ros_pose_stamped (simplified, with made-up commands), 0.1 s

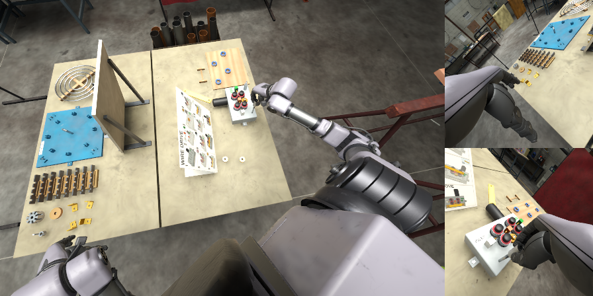R 446 -491 162, 0 0 -100, 98 -19 0, 12, tips 14 34 124, 22 60 126, 5 61 125, -12 42 56, -28 39 51. L 380 394 288, 0 0 -100, -78 -63 0, 96, tips 15 12 123, 26 -105 124, 5 -106 125, -16 -106 122, -40 -102 103. Base. Camera 199 -34 842, 24 -21 -95, -66 -75 0
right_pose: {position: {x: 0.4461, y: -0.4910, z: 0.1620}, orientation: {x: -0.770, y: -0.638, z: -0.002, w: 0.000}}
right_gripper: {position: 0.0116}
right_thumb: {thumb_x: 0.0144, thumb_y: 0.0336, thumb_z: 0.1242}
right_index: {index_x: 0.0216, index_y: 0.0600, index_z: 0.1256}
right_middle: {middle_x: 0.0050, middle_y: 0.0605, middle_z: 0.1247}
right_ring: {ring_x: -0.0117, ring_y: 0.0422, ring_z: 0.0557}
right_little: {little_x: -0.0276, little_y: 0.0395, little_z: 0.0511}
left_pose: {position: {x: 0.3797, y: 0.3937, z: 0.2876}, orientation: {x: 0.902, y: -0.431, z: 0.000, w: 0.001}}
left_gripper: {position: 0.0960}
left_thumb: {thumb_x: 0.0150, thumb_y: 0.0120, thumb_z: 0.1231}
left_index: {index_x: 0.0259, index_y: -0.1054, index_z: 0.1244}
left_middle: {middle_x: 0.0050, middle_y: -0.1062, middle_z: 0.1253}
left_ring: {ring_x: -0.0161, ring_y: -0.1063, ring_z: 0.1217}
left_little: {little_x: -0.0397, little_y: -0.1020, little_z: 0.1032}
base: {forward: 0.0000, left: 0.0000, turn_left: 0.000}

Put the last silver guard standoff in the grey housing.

right_pose: {position: {x: 0.4451, y: -0.4889, z: 0.1570}, orientation: {x: -0.770, y: -0.638, z: 0.003, w: 0.004}}
right_gripper: {position: 0.0000}
right_thumb: {thumb_x: 0.0174, thumb_y: 0.0514, thumb_z: 0.1185}
right_index: {index_x: 0.0206, index_y: 0.0502, index_z: 0.1226}
right_middle: {middle_x: 0.0050, middle_y: 0.0531, middle_z: 0.1213}
right_ring: {ring_x: -0.0116, ring_y: 0.0423, ring_z: 0.0556}
right_little: {little_x: -0.0274, little_y: 0.0395, little_z: 0.0510}
left_pose: {position: {x: 0.3798, y: 0.3935, z: 0.2873}, orientation: {x: 0.902, y: -0.432, z: -0.001, w: 0.002}}
base: {forward: 0.0001, left: -0.0001, turn_left: 0.000}
